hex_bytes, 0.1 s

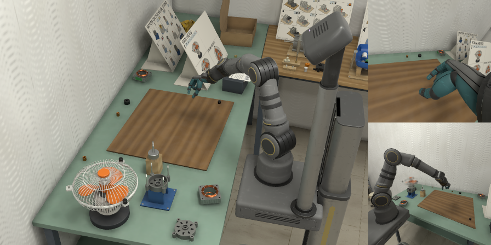R 22 1089 1712, -45 87 -23, -45 0 89, 17, tips 13 19 104, 13 60 105, 5 36 62. Base. Camera 1297, -1 59 81, 100 1 0

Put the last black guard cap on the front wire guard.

6CB8907C57B67EA87ACB5800800800800800800800800800800800800
